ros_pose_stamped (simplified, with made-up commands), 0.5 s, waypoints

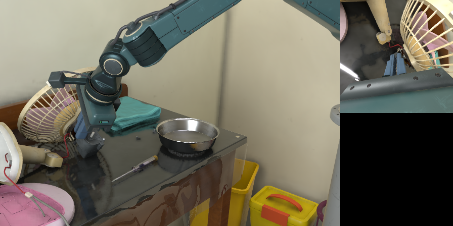R 650 34 75, 37 -43 -82, 28 -79 54, 6. Camera 537 856 426, -8 -93 -35, -100 7 4
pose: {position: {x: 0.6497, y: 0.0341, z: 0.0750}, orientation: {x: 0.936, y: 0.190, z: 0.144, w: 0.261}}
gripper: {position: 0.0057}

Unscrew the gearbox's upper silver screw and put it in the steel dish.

pose: {position: {x: 0.6467, y: 0.0371, z: 0.0722}, orientation: {x: 0.810, y: 0.505, z: 0.042, w: 0.296}}
gripper: {position: 0.0000}
